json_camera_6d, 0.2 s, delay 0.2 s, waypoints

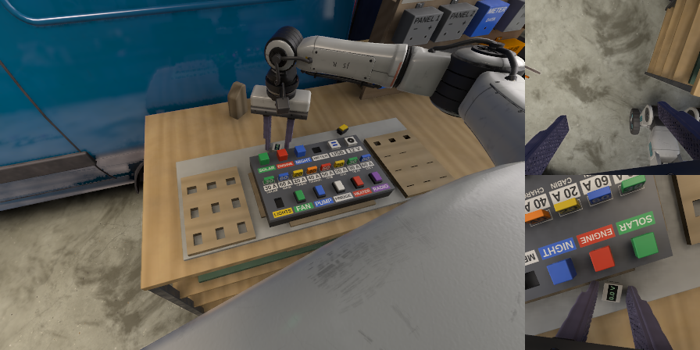R 40 -80 646, 0 60 80, -98 -15 11, 40. L -484 148 176, 0 60 80, 77 -51 38, 128. Base. Head -28 53. Camera 505, 0 -59 -80
{"right": {"position": [0.040, -0.080, 0.646], "rotation": [-0.181, 0.788, -0.588, -0.983, -0.146, 0.107], "gripper": 0.040}, "left": {"position": [-0.484, 0.148, 0.176], "rotation": [-0.638, -0.617, 0.461, 0.770, -0.513, 0.379], "gripper": 0.128}, "base": [0.000, 0.000, 0.000], "head": [-0.487, 0.934]}

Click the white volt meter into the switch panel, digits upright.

{"right": {"position": [0.041, -0.080, 0.646], "rotation": [-0.181, 0.789, -0.587, -0.983, -0.146, 0.107], "gripper": 0.000}, "left": {"position": [-0.484, 0.148, 0.176], "rotation": [-0.636, -0.621, 0.458, 0.771, -0.513, 0.377], "gripper": 0.128}, "base": [0.000, 0.000, 0.000], "head": [-0.502, 0.926]}
